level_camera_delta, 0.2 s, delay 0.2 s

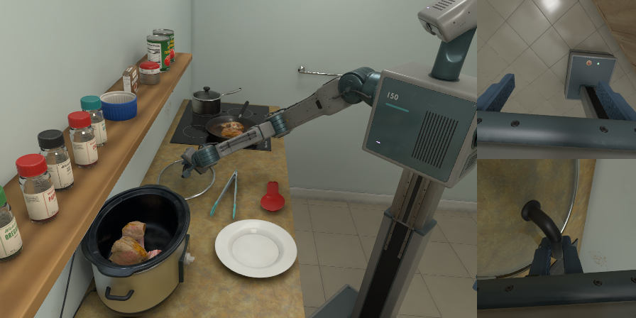R -168 804 1326, -47 59 66, -73 -68 9, 14. L 555 553 467, 0 100 0, -67 0 74, 110. Camera 873, 3 50 87, 100 -6 0

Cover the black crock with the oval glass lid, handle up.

R480427460500499500486 L500500500500500500500
